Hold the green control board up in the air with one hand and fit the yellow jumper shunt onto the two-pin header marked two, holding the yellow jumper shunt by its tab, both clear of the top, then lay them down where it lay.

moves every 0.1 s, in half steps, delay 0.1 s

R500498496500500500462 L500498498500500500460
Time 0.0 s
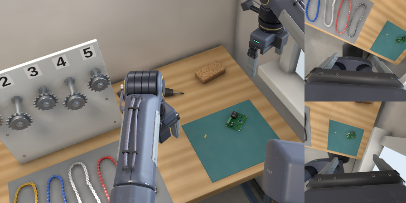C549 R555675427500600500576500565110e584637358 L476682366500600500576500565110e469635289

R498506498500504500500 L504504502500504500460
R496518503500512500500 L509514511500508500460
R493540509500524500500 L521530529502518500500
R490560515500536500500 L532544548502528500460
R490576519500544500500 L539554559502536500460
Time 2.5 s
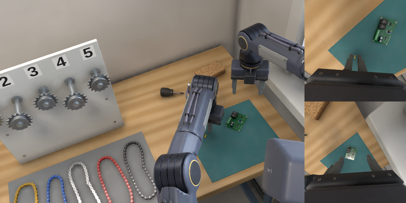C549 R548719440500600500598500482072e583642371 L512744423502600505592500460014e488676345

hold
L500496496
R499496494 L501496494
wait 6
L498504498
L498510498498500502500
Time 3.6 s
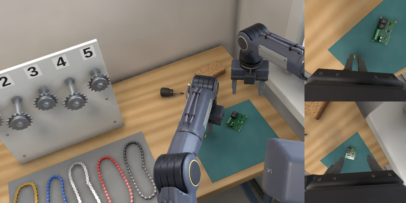C549 R547719439500600500598500482072e583642371 L512744422502600505592500460014e488676345

L498518498
L500522498498500502500
L498520498
L500516500
L500510498
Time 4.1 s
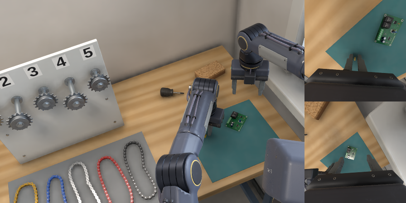C549 R547719439500600500598500482072e583642371 L512749422501600503592500460014e488679346

L500506498
L498500498500500500500
hold
hold
hold
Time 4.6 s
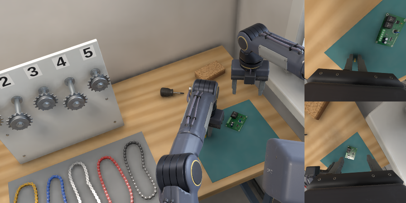C549 R548719439500600500598500482072e583642371 L512750423501600503592500460014e489680347

L500498496
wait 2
L500496498
L500496498500500500486
L500498498
hold
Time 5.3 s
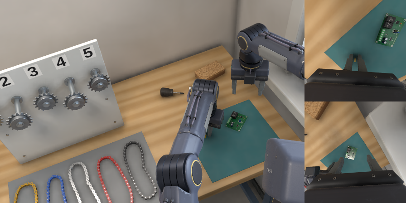C549 R547719439500600500598500482072e583642371 L512750423501600503592500460014e489680347

hold
hold
hold
L500484498
L500468496
